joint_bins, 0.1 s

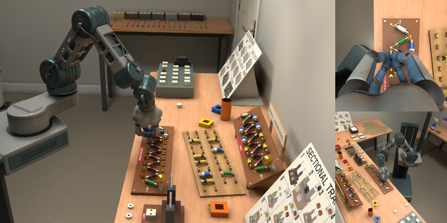R joints -5 88 32 113 -33 44 36, 404 -262 57, 36 27 -89, -8 -94 -32, 6, tips 0 -13 158, 13 0 158, 0 13 158, -13 0 158. Torso joints 581. Base. Camera -587 -1161 794, 70 57 -44, 64 -77 1

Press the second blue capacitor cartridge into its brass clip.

128 127 130 128 129 126 128 7 128 128 128 128 128 128 128 128 128 128 128 128 128 128 128 128
